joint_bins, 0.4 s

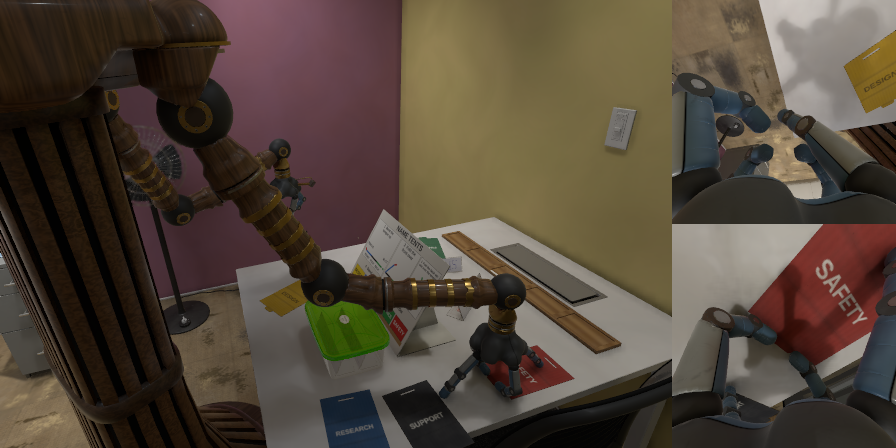R joints 33 22 21 69 -8 -90 70, 508 -688 -4, 0 0 -100, -54 -84 0, 32, tips 0 -27 159, 143 0 160, 0 25 158, -143 0 160. L joints 33 25 -49 100 21 -116 113, 646 198 183, 0 0 -100, 0 -100 0, 15, tips 0 0 179, 35 0 132, 0 -34 132, -34 0 132. Torso joints 448. Base. Camera -295 -893 814, 68 60 -42, 64 -76 -5

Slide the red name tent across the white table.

128 128 128 130 128 126 128 20 128 131 128 127 128 129 128 125 127 129 128 128 128 128 128 128 128 128 128 20 128 128 128 128 128 128 128 128 128 128 128 128 128 128 128 128
